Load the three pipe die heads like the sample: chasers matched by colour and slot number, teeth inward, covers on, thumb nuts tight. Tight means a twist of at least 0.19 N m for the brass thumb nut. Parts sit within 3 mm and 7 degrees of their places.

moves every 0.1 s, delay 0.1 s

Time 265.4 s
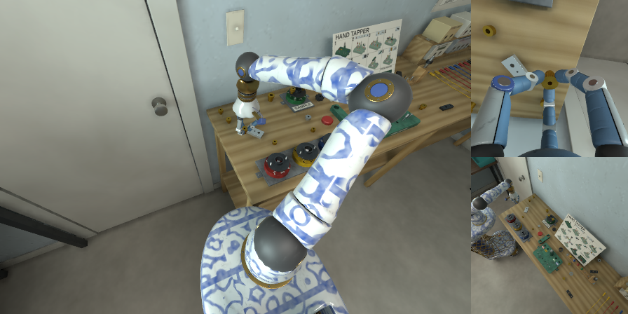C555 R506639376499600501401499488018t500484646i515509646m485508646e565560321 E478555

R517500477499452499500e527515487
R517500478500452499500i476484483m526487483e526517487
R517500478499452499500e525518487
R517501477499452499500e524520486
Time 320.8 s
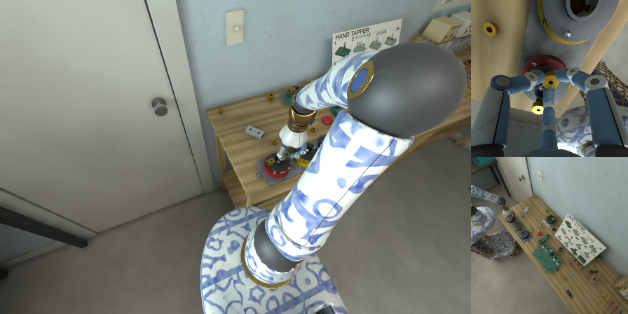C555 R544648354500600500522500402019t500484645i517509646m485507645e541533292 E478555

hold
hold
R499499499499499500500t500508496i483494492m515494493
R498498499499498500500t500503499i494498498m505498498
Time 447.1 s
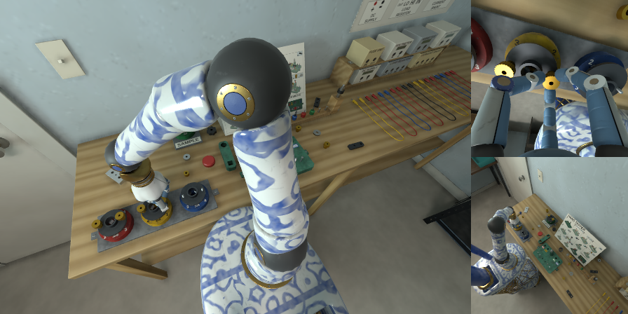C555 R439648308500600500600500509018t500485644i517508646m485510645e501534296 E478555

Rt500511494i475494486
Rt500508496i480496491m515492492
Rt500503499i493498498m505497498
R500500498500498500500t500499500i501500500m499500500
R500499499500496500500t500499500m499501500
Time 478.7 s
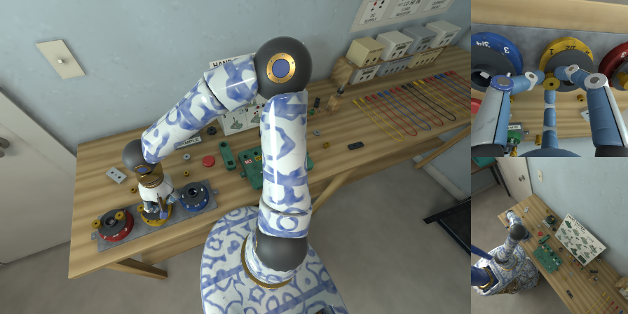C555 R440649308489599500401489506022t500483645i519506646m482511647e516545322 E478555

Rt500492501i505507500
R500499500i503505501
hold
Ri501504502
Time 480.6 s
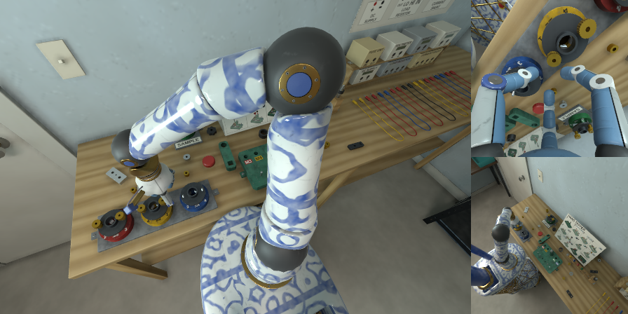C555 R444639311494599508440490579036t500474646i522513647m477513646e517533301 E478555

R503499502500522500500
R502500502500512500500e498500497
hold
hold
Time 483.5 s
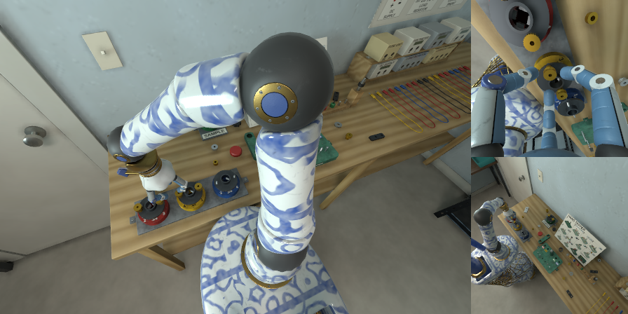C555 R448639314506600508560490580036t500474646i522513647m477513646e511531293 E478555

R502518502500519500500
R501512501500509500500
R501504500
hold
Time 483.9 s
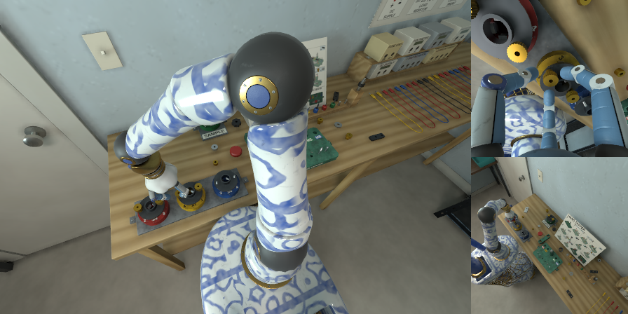C555 R449645315509599506577490563036t500474646i522513647m477513646e508533297 E478555

R500500500
R500501500
R503505499
R506508497
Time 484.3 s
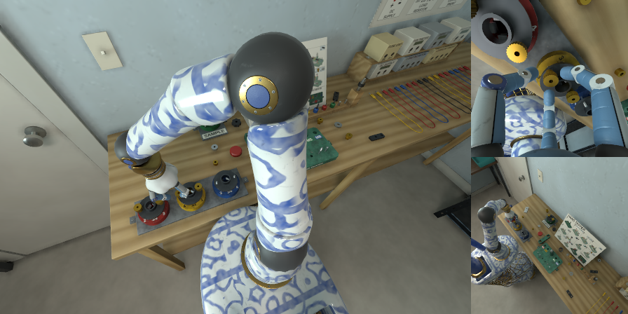C555 R449645314508599506577490563036t500474646i522513647m477513646e508533297 E478555

R505508498
R502506499
R500504500
hold
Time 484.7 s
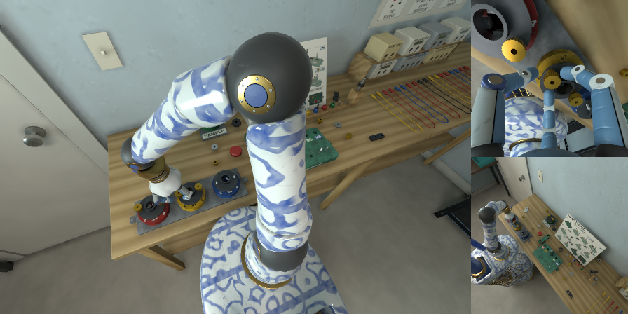C555 R451648314508599506577490563036t500474646i522513647m477513646e507533298 E478555

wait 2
Rt500504500i496497500m504498500
hold
Rt500504500i496497500
Rt500504500i495498500m504498500
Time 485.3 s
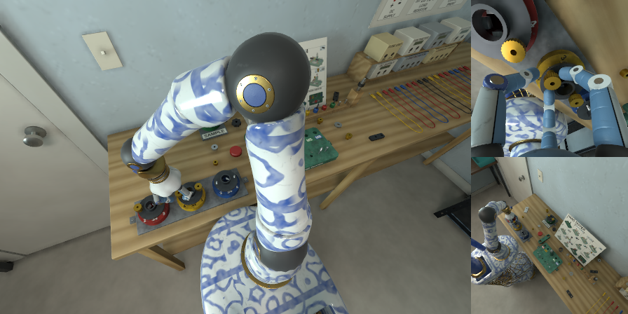C555 R451649314508599506577490563031t500477646i520511647m479511646e507533298 E478555

Rt500504500i499500499m504498500
Rt500504500i500500499m504498500
Rt500504500m504498500
Rt500504500m500501500
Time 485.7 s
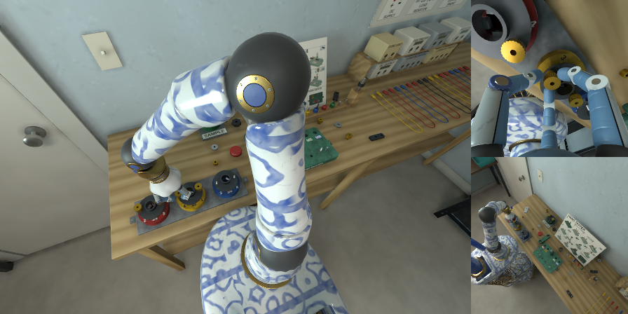C555 R451649314508599506577490563025t500481646i519511647m483510647e507533298 E478555

Rt500504500m499501500
Rt500504500i500501500
Rt500504498i493497497m508495496
Rt500515491i479488488m522487487
Rt500524484i468481478m533481476
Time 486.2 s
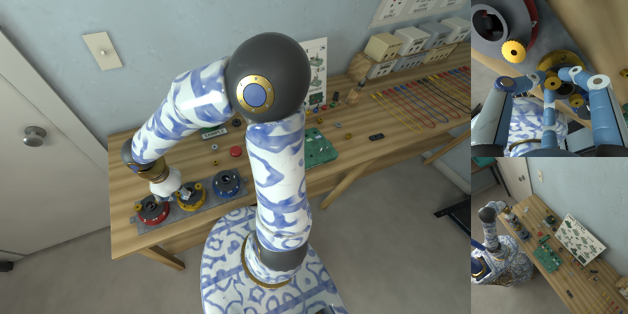C555 R451649314508599506577490563022t500485647i519511646m483510647e507533299 E478555

Rt500527482i466480474m535481473
R500499501501501500500i466481474
R500498502501503500500t500525483m534484474
R500498502500507500500m534485474
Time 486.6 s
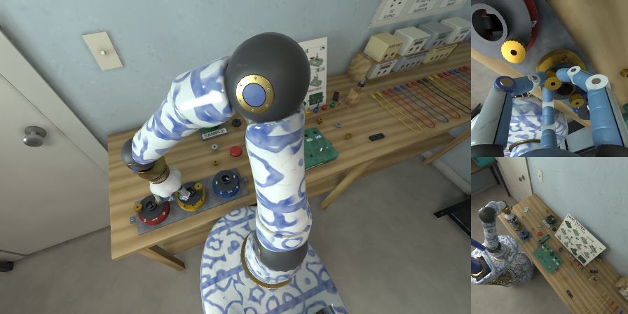C555 R451649314508599506577490563016t500487645i518509645m485506645e507533299 E478555

R500498502500511501500
R499498502500514501500
R499498502500517500500
R499498503500515500500
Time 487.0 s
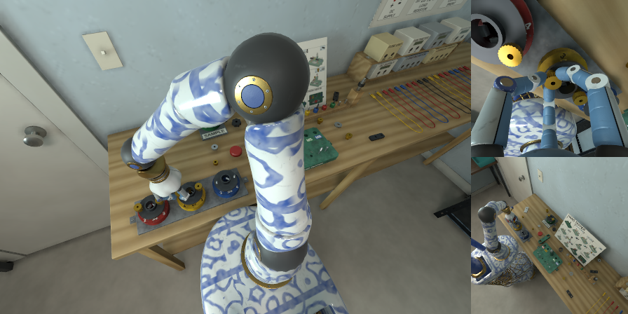C555 R451649314509599505585490551016t500488645i519507645m487508645e506533298 E478555

R500498503501508500500i463486474m531481474
R500498503
hold
Ri462488474m530479474
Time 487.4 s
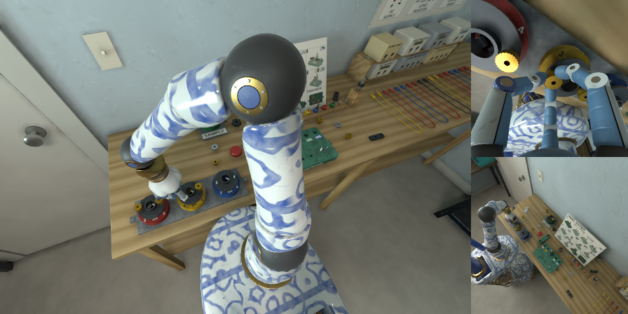C555 R451649314510599504591489540016t500488645i520505645m488510645e506534298 E478555

R500498503500504500500
R500498503500511500500i461489474
R500498503500512500500
R500498503500508500500t501525484i461490474m529477474
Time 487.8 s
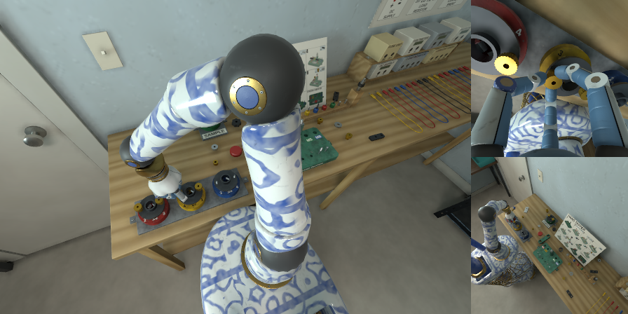C555 R451649314510599503594489532017t500488645i520505645m488510645e505534298 E478555

hold
Rt501525484i462492475m530475472
hold
R501499502501505500500t501525484i461493475m530474472
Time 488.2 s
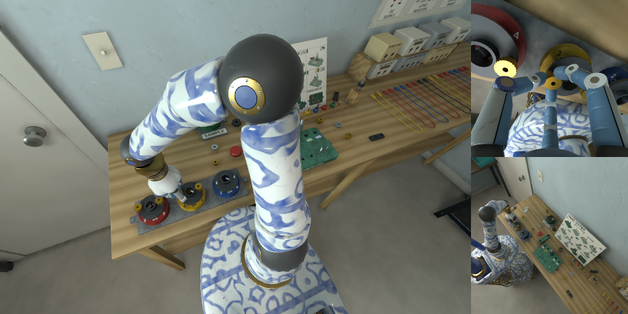C555 R451649314510599502596489528016t500488645i519505645m487511646e505534298 E478555

R501499502501513500500
R501499502500514500500t501525483i461494474m530473471
R501499502500509500500t501524484i461495475e502500503
Rt501524484i460497475m529471471
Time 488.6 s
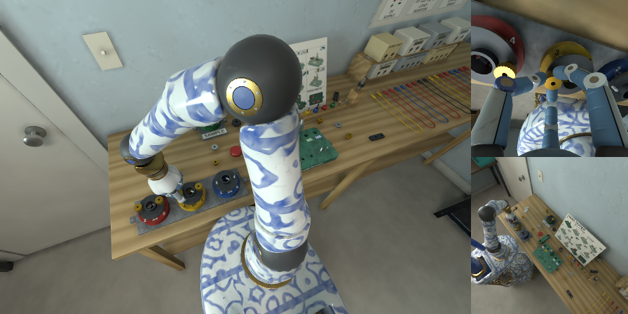C555 R451649314511599501598489514016t500488644i519503645m487512646e505534298 E478555

hold
Rt501524484i460498474m528469470
R501499501500503500500t501524484i460499474
R501499501500506500500t502524485m528469470
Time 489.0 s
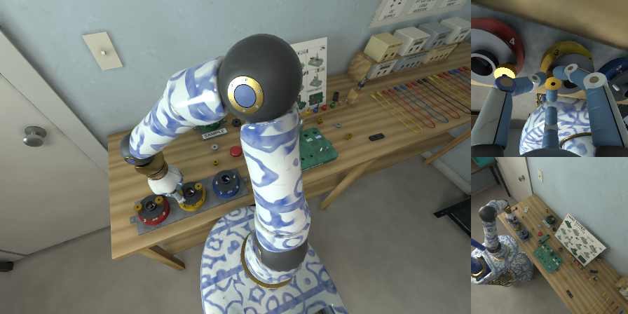C555 R450649314510599501599490513015t500489644i518504645m485507646e505534299 E478555

R505499500500507499500t500521486i468485476m527497482
hold
Rt500519488i473484478m527500484
Rm527499483
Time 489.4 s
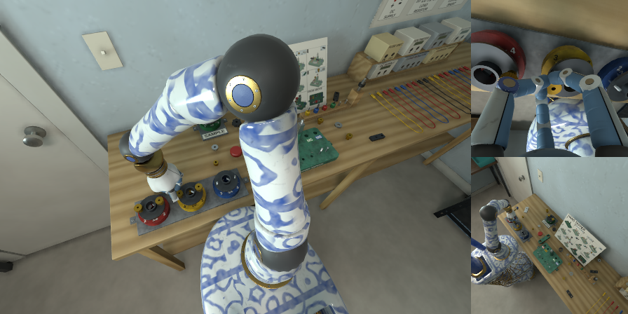C555 R450649315510600501599490507003t500494641i510501641m491490638e505534299 E478555

Rt500520487i478494484m528498482
R507498495t500516489i483494486m524496484
R507496495t500501498i497502498m510503496
R507496495t500482503i515512505m490514505
Rt500477504i521517507m481519507
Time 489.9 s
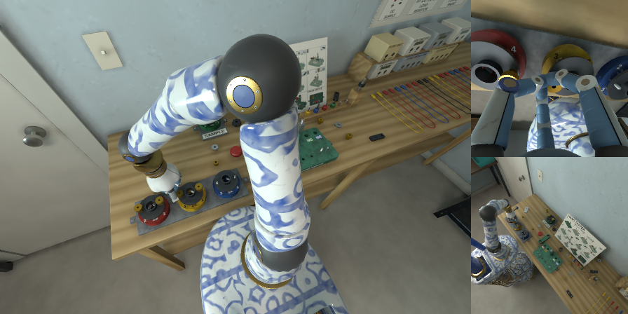C555 R450648315510599501599490506003t500493643i507496640m490491640e505534298 E478555

R505498498t500480504i523522508m482519507
Rt500489502i519522506m487519505
Ri507511501m496510501
Ri499502500m500505500
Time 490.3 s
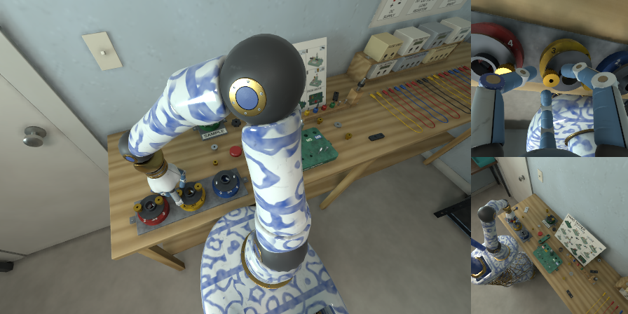C555 R451647314511599501599489506044t500470647i529514647m473511647e505534298 E478555

R500500500i495498500
Ri496497500
hold
hold
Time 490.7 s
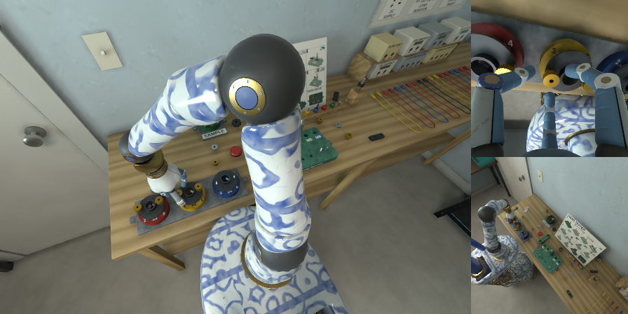C555 R451647314511599501599489506048t500469647i528517647m473516647e505534298 E478555

R500501500t500505500i496497500m504497500
R500502500500499501500i495497500
R500501500500497501500t500502499i498499499m502499499
R501499499500495500500t500508497i489494496m510494496
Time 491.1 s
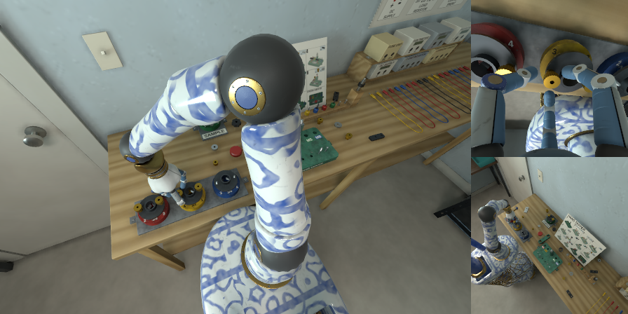C555 R451648314510599501599490507040t500473647i525514647m475514647e505534298 E478555

R500499499500489500500t500501500i499499500m502499500
R500500499500480500500m500500501
R501502499500464500500i503502502
R501503499500455500500e505500503
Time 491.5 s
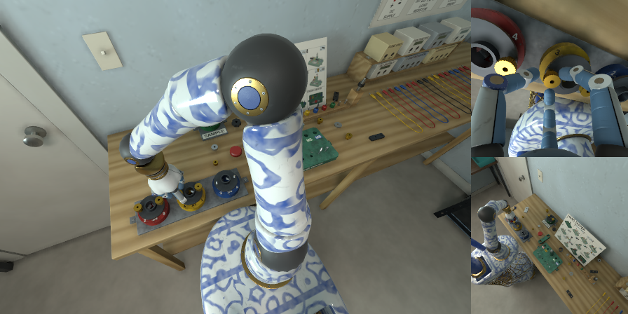C555 R451648314510599503597490524032t500476646i521512646m479512646e506533298 E478555

R501502499500468500500
R500500500500488500500
hold
hold
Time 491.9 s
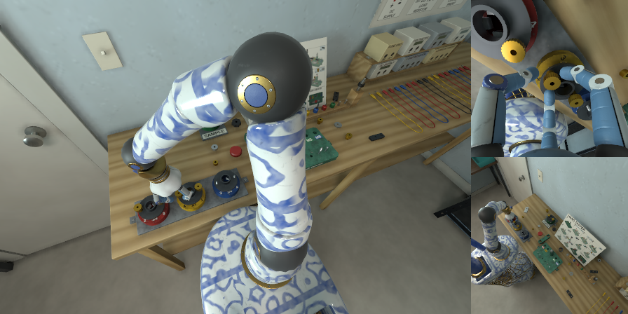C555 R451649314507600506577490563035t500475647i522513647m478513647e507533298 E478555

Rt500503500i497498500m502499500
Rt500505500i495497500m504498500
Rt500505500
Rt500505500i495497500m504498500
Rt500505500i499499499m504497500
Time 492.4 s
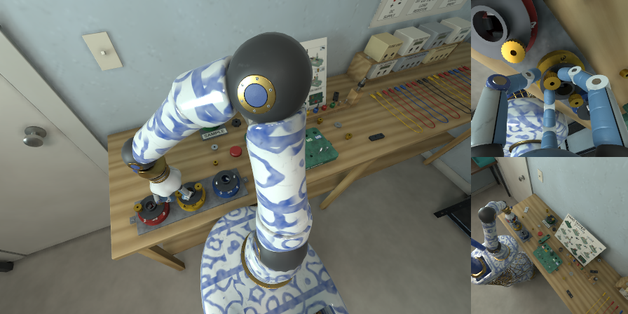C555 R451649314508600506577490563029t500478647i519511647m480512647e507533298 E478555

Rt500505500m504497500
Rt500505500m501500500
Rt500505500m500500499
R500500500t500505498i492496497m508495497
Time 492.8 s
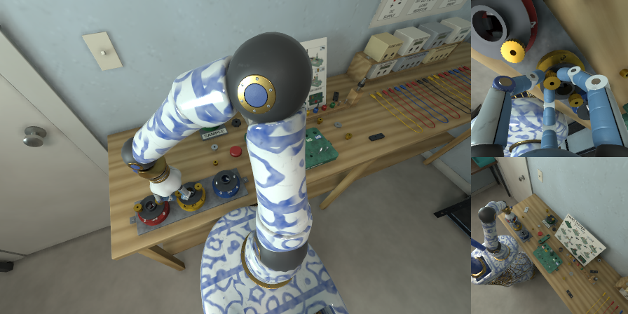C555 R451649314508600506577490563022t500484647i519510647m483510647e507533298 E478555

Rt500515491i478488488m523487487
Rt500520487i472484482m529483481
Rm527485482
hold
R501500501500502500500m527488482
R501500501500504500500
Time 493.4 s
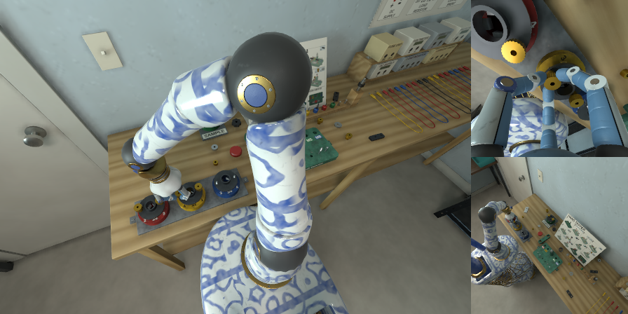C555 R451649314508600506577490563017t500487645i517509646m484507646e507533298 E478555

R500500501500508500500t500520488i471485481m528487481
R500500501500513500500t500523486i468484477m531486478
R500499501500516500500t500525483i465483473m534483474
R500499501500517500500t500526482i463483471m534482472
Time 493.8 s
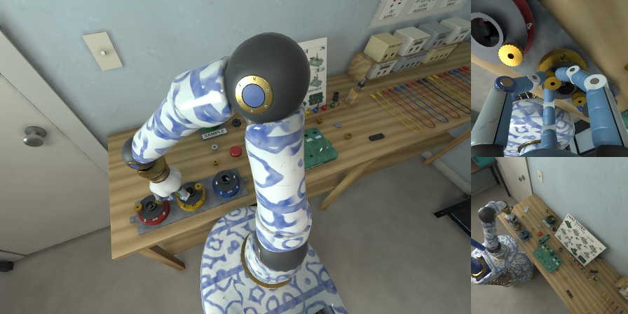C555 R451649314508600505584490554017t500487645i518508646m486508646e507533298 E478555

R500500502500511500500
Rt500525483i461486471m532479473
hold
Ri460488472
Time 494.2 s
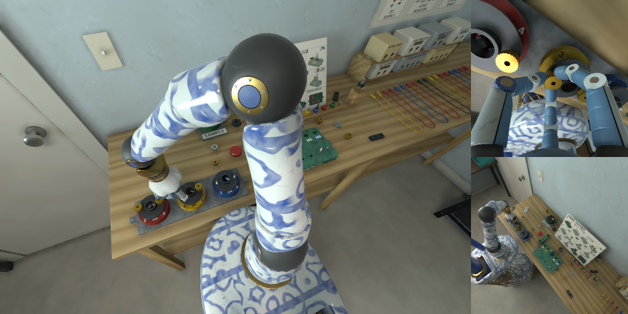C555 R451649314509600504591490540017t500488645i519505646m487510646e506534298 E478555

R501499502500502500500
R501499502500510500500
R501499502500516500500i460489471m532477472
R501499502500512500500
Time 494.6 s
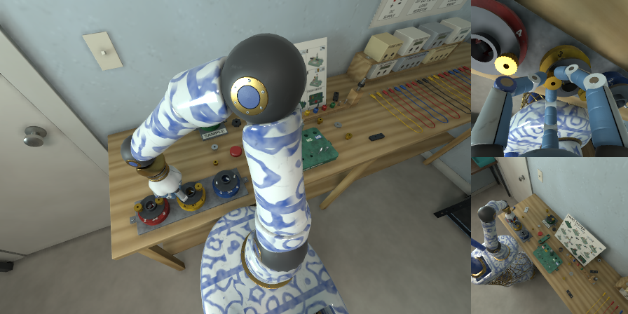C555 R451649314509600503593490535017t500488645i519505646m487511646e506534298 E478555

Rt501525484i460491472m531475471
hold
Rt501525484i459493472m531474471
R501499501500502500500
R501500501500510500500t501524484i459494472m530473471
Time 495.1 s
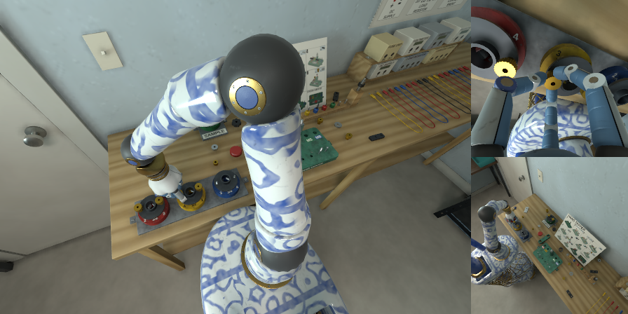C555 R451649314509600502596490525016t500488645i518504645m487512646e505534298 E478555

R501500501500516500500
R501499501500513499500t501524484i458495472m530472470
Rt501524484i458497472m529470470
Rt501524484m528469470
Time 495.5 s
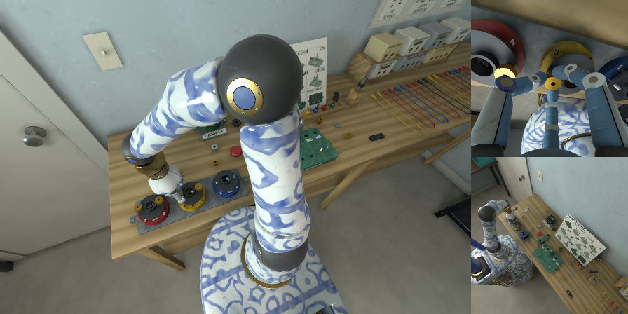C555 R450649314510599501599490511016t500488645i519503645m488513646e505534298 E478555

Rt501524485i457499472m528468470
Rt501523485
R502499501500505500500t502523485i457500472m528467469
R502499501500508500500t502523485
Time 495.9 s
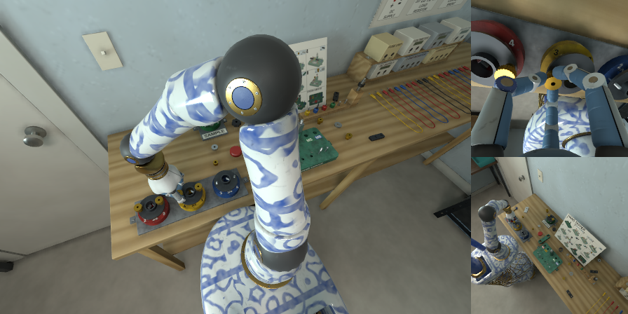C555 R450649314510599501599490510016t500488645i518503645m487513646e505534298 E478555

R502499501500507500500t502523485i457501472m527467469
Rt502523485i456502472m527466469
Rt502523485
Rt502523485i456503472
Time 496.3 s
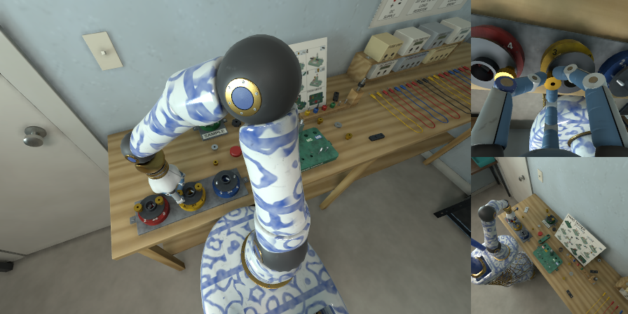C555 R451649314510599500599490504016t500488645i518503645m487512646e505534298 E478555

Rt502518490i463496477m526473476
Rt500503499i492497496m504509502
Rt500494503i507500502m495522509
R505499493t500494502i507501502m495522508
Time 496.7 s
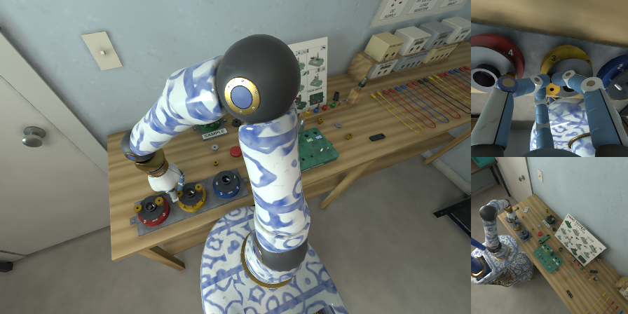C555 R450649315510600500600490503007t500492642i509507643m490489638e505534298 E478555

Rt500495501i506499501m495521507
Rt500497500i503500500m497517504
R503501500500500500500t500493501i504504500m494508501
R501500499t500489501i506508500m493507500
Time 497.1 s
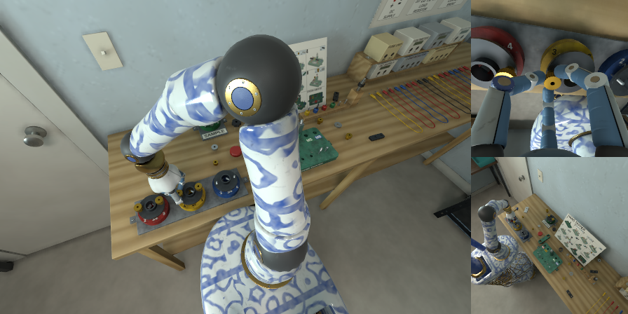C555 R451649315510599500599490502022t500484645i521504646m483510647e504534298 E478555

Rt500488501i504508501m494503500
Rt500494501i501505501m498502500
Ri498502501m500499500
hold
